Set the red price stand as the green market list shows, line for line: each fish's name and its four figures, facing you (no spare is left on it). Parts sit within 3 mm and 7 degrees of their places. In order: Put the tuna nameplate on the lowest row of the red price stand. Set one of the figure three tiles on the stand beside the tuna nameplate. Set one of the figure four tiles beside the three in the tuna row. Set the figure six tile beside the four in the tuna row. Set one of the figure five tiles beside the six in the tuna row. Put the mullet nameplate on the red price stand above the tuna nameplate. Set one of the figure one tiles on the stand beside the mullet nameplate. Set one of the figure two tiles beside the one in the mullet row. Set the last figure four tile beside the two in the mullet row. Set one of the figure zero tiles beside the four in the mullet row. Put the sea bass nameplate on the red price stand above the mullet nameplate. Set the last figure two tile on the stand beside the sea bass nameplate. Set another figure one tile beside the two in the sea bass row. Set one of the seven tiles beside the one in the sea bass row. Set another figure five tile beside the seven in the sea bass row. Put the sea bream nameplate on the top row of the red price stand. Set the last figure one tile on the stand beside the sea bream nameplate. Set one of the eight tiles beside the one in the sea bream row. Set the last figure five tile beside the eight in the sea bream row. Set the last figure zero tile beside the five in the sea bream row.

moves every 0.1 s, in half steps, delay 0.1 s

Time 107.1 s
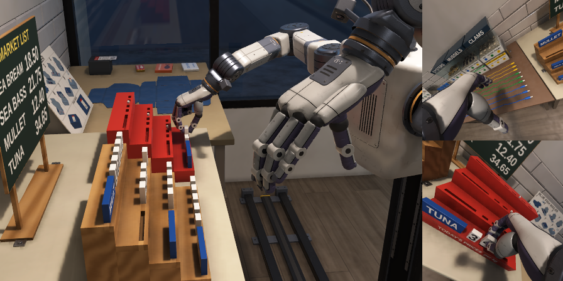C523 R479631588487599498402486489007t515535624i524558625m506557625r490542556l478542551e568576651 L525560376500600500595500531096t515512623i521394624m504394625r487393622l472396602e614561376

R500512500499500498500
R500512500
R500512500
R500510500
hold
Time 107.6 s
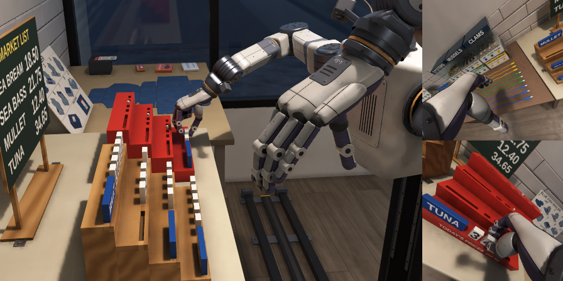C523 R479634588487599497402487488007t515535624i524558625m506557625r490542556l478542551e568576651 L525560376500600500595500531096t515512623i521394624m504394625r487393622l472396602e614561376

R502502499
hold
hold
R500500500t501512496i499494498m500494497r500501500
Rt501505499i499498499m500497499
